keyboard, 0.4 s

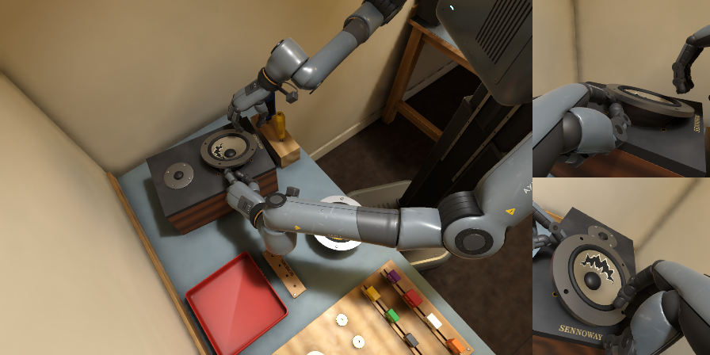R -108 733 571, -6 100 -7, -99 -7 -14, 34, tips 17 23 123, 26 74 125, 6 73 125, -15 74 121. L -118 780 416, 0 69 72, 91 30 -29, 0, tips 35 -77 94, 29 -108 121, 6 -40 64, -13 -38 59. Base. Camera 928, -7 87 48, 100 9 0

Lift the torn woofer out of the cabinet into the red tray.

R> d24 r8 s26 q9 j13 z2 L> a1 r12 w2 k2 l3
